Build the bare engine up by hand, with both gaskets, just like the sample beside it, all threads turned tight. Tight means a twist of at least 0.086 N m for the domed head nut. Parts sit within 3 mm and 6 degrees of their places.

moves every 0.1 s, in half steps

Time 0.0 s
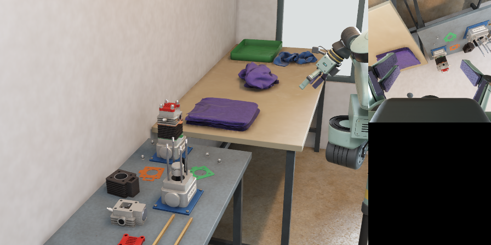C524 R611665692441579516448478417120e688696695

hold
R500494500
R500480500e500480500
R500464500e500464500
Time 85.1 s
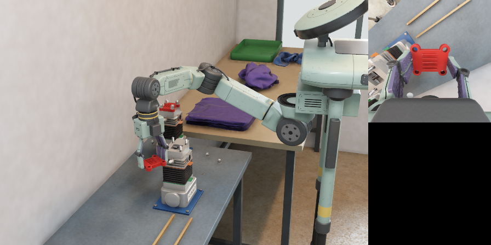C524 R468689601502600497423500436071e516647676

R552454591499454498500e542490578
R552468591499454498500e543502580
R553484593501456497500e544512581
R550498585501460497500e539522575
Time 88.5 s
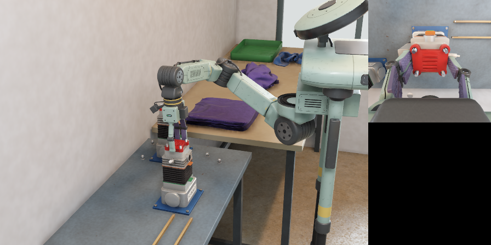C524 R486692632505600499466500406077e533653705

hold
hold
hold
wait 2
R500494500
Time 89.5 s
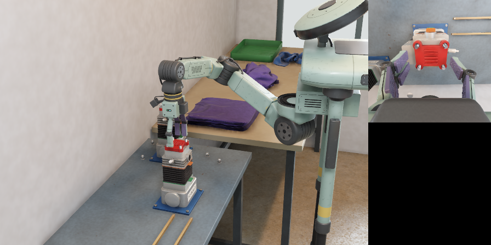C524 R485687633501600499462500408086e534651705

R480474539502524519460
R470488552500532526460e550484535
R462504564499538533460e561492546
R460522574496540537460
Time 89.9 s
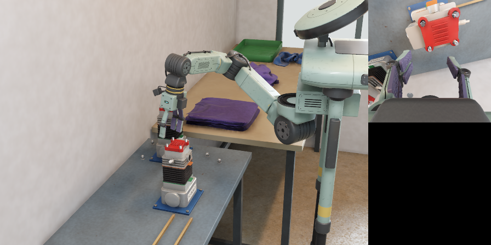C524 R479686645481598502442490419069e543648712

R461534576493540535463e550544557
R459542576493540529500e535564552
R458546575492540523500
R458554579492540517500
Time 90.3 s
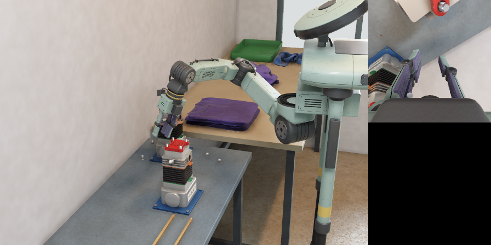C524 R470695661463593505425473440036e552658722

R458556581491540510500
R459558583492540501500
R457558583492540492500e498522505
R458558585494542485500e482512494
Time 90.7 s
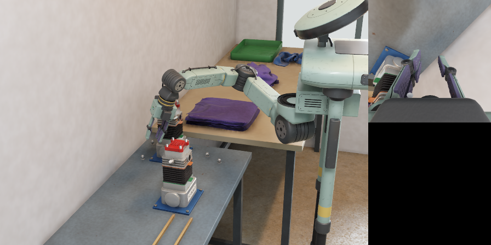C524 R461707679466594510411471466036e554666726

R460558585497542482500
R461556582498540479500e462508482
R459556583499542477500e454500474
R458550585501544478500e447504468
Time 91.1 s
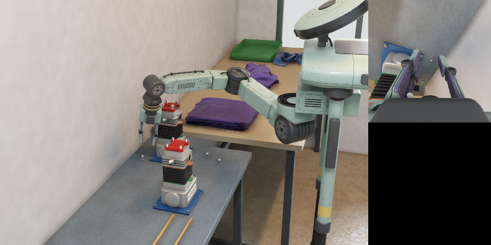C524 R453719697486598515401486496036e547668722

R459546583504542479500e440510462
R464538574505536481500
R470528561504530485500
R478518544504522489500
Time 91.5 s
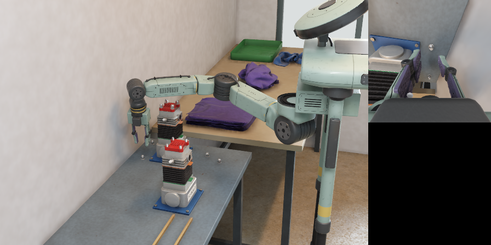C524 R446727712503598519402499521036e535671714

R485508526504512494500
R492502512504506498500
hold
hold
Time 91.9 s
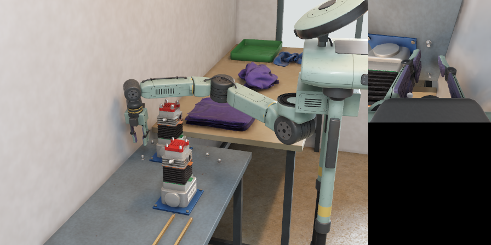C524 R445727714505598520403500525036e531672712

hold
Re498484496
Re501462491
Re500448485
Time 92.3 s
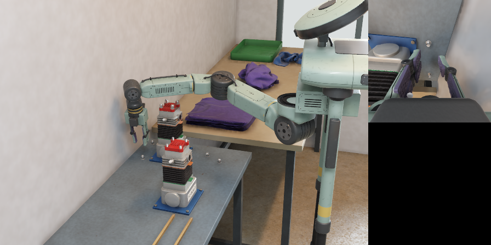C524 R445727714505598520403500525036e532668711

Re500442480
Re499444477
Re495448474
Re494452470
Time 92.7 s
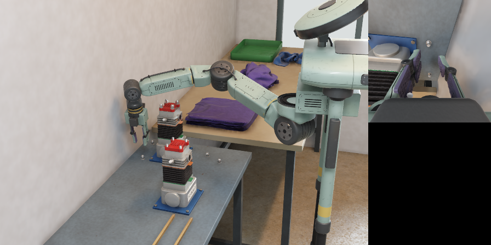C524 R445727714505598520403500525036e531657706

Re493456468
R500500500e492458466
Re491462465
Re493472473
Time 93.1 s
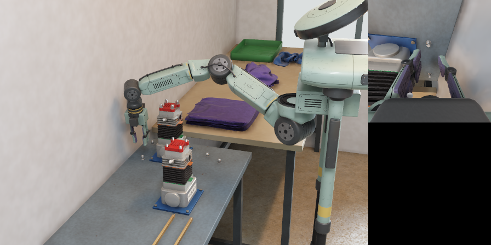C524 R445728714505598520403500525036e530648699

hold
hold
hold
R500510500
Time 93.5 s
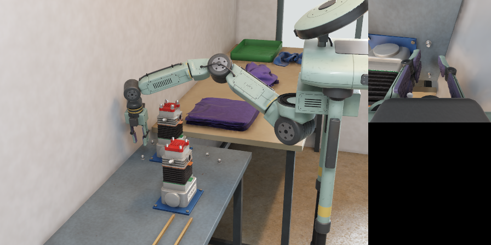C524 R445728714505598520403500525036e529646697

R500522500
R500538500e496528517
R501548502e497538523
R501544502e499536522
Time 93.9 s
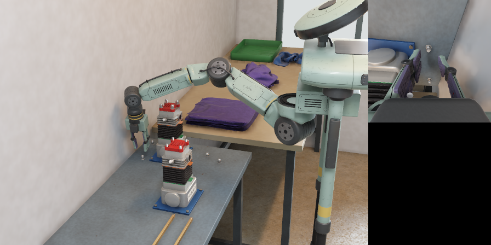C524 R445736714505598520403500525036e529651700

R499530498e499524513
R499514498
R500504500
hold
hold
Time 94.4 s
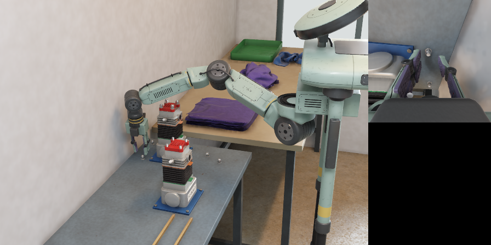C524 R445739714505598520403500525036e529654702

R503508501
R503516501e502514510
R505528502e502528519
R503532501e502532519
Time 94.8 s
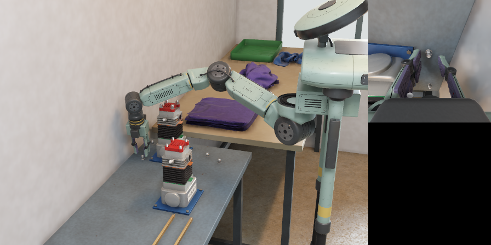C524 R445742714505598520403500525036e529657704

R503530501e500528515
R500520500e500522511
hold
R500502500
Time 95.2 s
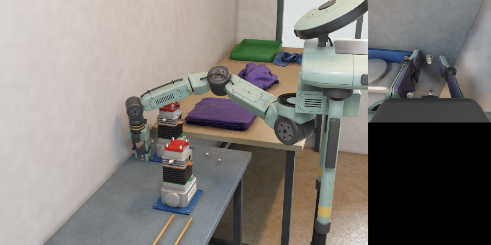C524 R445746715505598520403500525036e529662706

hold
R500500500500500500464
hold
hold
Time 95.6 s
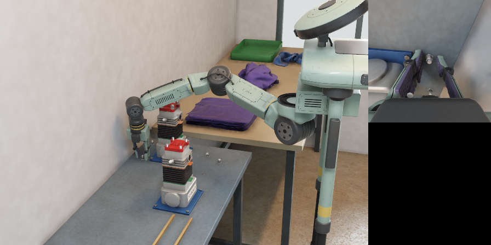C524 R445746715505598520403500525025e529662706

hold
hold
hold
hold
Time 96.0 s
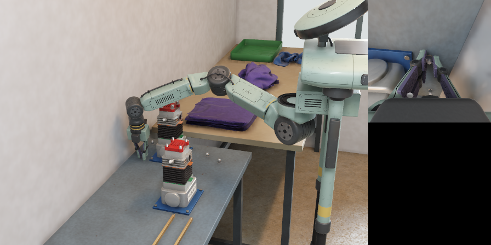C524 R445746715505598520403500525012e529662706

hold
hold
hold
R502494499500498500500
R502486495499494498500e508504508
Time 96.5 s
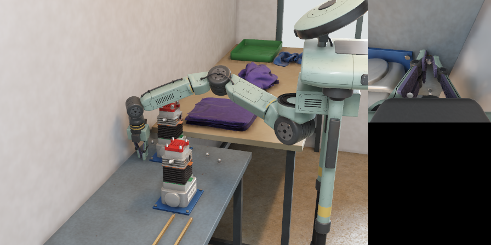C524 R446745714505598520403500524012e530661707

R507470486497486499500e515498515
R514458477495476498500
R522440460494462496500e532476519
R527428447491448495500e537482525
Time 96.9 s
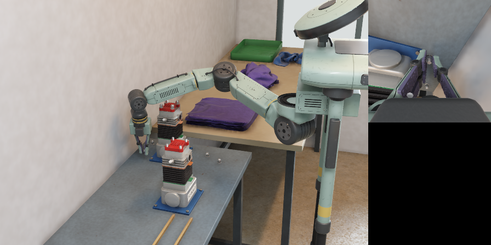C524 R449735708502598518400502502012e534659710

R533422436491438495500e542492532
R536420432490434498500e538504534
R537420428490432498500e534498524
R538422427492432497500e530482513
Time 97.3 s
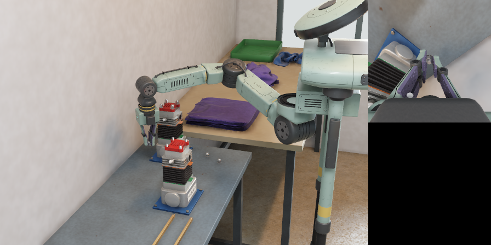C524 R456718694496599512410502456012e543657716

R539424424493432499500e523490512
R540422422494430501500e516502513
R540426422494430502500e515500509
R540428422496432502500e509488501
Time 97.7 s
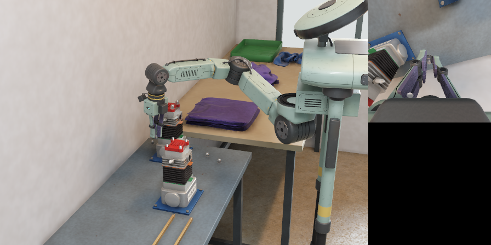C524 R465702677491599505443499418012e548655718

R542430419497432503500e507484497
R543434417497432503500e502486495
R544440414498430505500e498490494
R545444411501430506500e492492491
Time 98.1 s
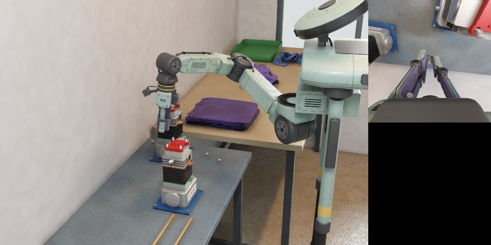C524 R474688660485599499490497401012e549652718

R545458411501434508500e487496490
R543472417501440508500e485500491
R535484430501450506500e483504492
R529496446500464504500e486508493
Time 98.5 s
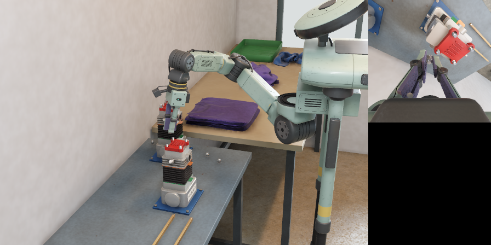C524 R482683644481598494529500404012e546652716

R516502467499478503500e490510498
R508506483501488502500e495504498
R501504493500496500500
hold
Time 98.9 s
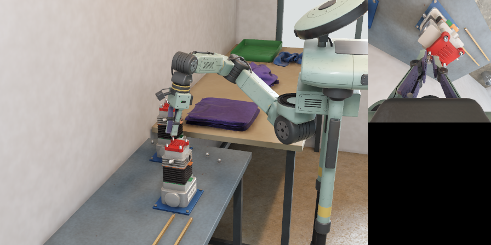C524 R483684640481598493536500407012e544653715

R500500500
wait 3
R501502502
R501508502
R500512500
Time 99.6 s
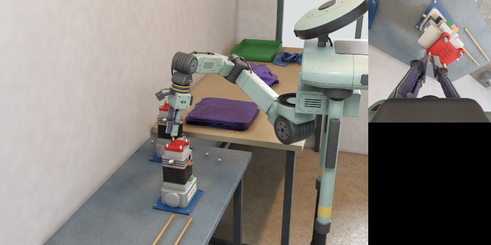C524 R484684641481598493536500407012e545653715

R500512500
R500512500500506500500
R500508500500542500500e508474492
R499502498500580500500e498464481
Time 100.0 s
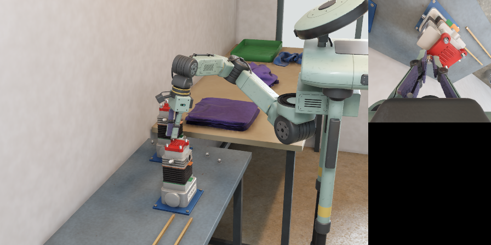C524 R483687640480598494526500403012e545652715

R499502498500600500500e488466472
R499502498500602500500e478478470
R499502498500602500500e474478465
R497502499500604500500
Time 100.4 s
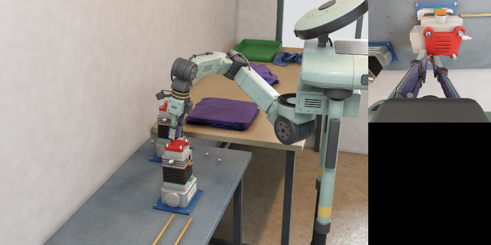C524 R483687640481598509455500411012e541646709

R497502499500606500500e472484464
R497502499500604500500
R497502499500602500500e473492468
R498502501500604500500e475494472
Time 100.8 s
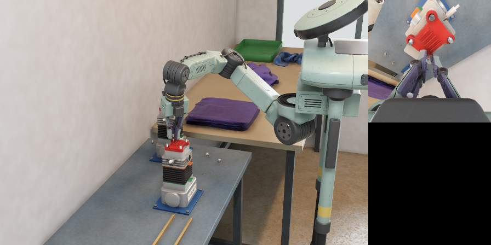C524 R483687640493598519406500467012e536643702

R496502502500602500500
R496502502500604500500
R497502503500604500500e487502486
R497502503500602500500
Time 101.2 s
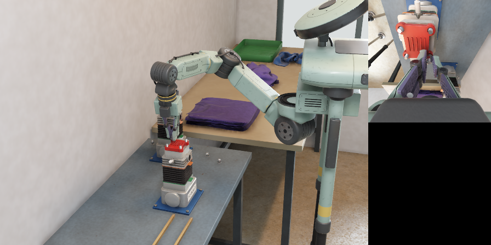C524 R482687640508598519408500539012e533642698

R499502503500604500500
R499502503500602500500e500506504
R499502503500602500500e501512513
R500502504500602500500e504518520
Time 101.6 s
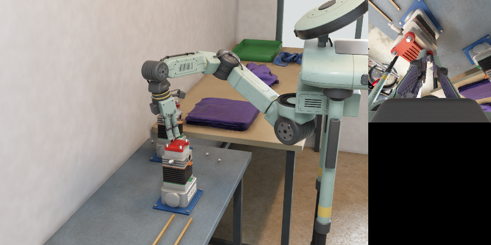C524 R482687640519598508461500592012e533643699

R502502504500602500500
R502502504502604499500e516514528
R502502504502604499500e516522532
R502502504500602500500e519524535
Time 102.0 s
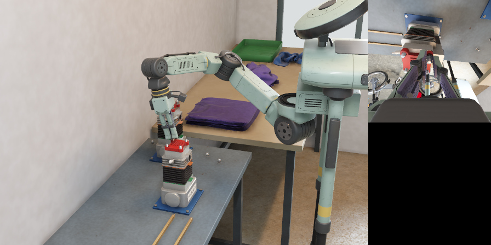C524 R482687641520598493532500595012e536646704

R503500503500604500500e524520535
R503502503500604500500e528518536
R503502501500604500500e529516533
R503500501500604500500e529516531
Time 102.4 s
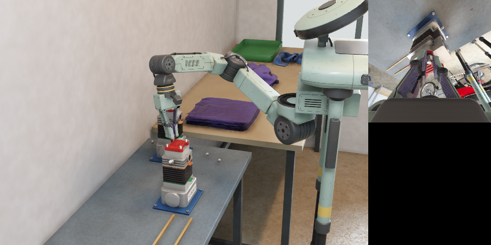C524 R482687641509598481589500546012e542649711

R503500501500602500500e523518527
R503500501500594500500
R503500501500562500500
hold
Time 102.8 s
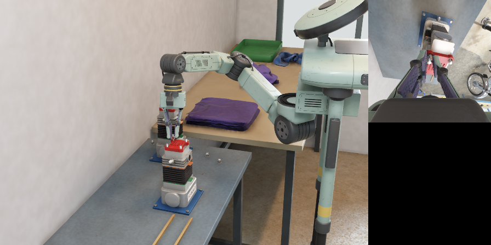C524 R483687641496598479599501485012e547650716

hold
hold
R500500500502500499510
R500500500502500499508
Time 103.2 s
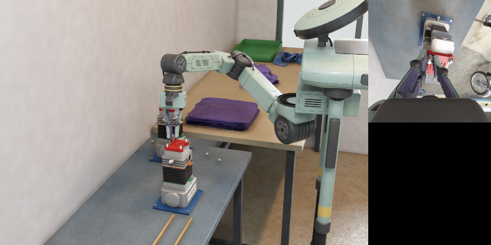C524 R483687641496598480599500483013e548649716

hold
R500500500
R500500500506500498500
R499500498516500497500
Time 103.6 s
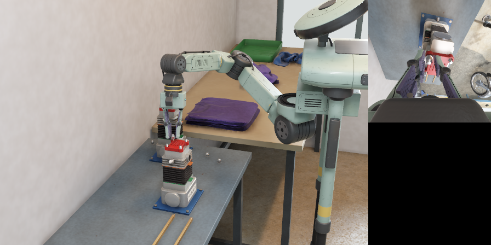C524 R483687641497598481599500483020e547648715

R498500496524500496500e472476466
R498500496529500496500e461490465
R498500496523474497500
R499500498511432500500
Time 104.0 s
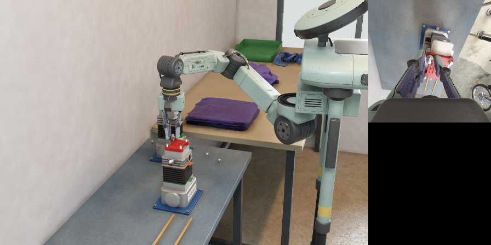C524 R483687641500600499599500490020e540646708

R500500500503400501500e478534501
R500502500500388500500e482534503
R499500498500390500500
R500500500500390500500e483528501
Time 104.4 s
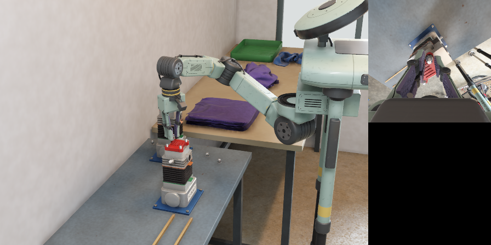C524 R483687640500600500579500561020e535654709

R500500500500388500500e496508500
R500500500500386500500e502498499
R500500500500388500500e500500500
R498500501500388500500e500500500
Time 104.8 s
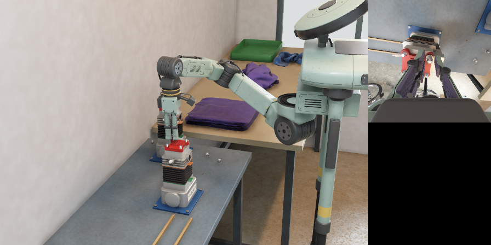C524 R483687640500600500509500600020e535655709

R500500500500388500500e500500500
R500502500500388500500e500500500
R500500500500386500500e504492500
R500500500500386500500e500500500
